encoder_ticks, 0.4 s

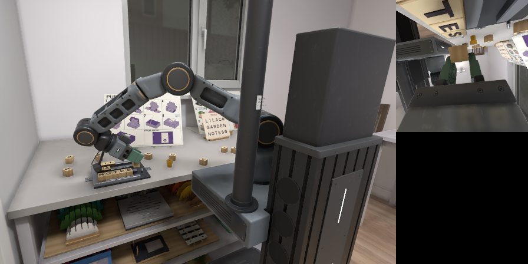R joints -64 55 72 -21 104 -21, 303 357 821, -1 -82 -57, 100 0 -1, 28. Torso joints 388. Base. Camera -454 525 1119, 85 -47 -26, -48 -88 3
1315,2672,2871,1810,3233,1810,28,388,0,0,2048

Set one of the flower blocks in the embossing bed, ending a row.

1314,2677,2866,1810,3231,1810,22,388,0,0,2048
